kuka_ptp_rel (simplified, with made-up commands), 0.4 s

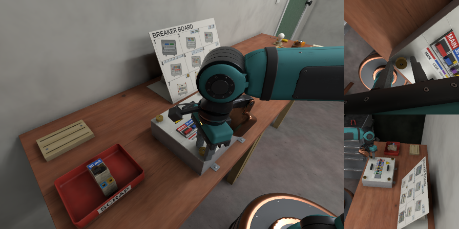R joints -9 -12 113 0 79 145, 525 70 86, 0 0 -100, 69 -72 0, 38. Base. Camera 488 373 460, 31 -69 -66, -90 -43 3

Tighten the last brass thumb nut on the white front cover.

PTP_REL {A1 -0.07, A2 -0.27, A3 -4.65, A4 0.00, A5 4.98, A6 0.07}
GRIP(77.8)
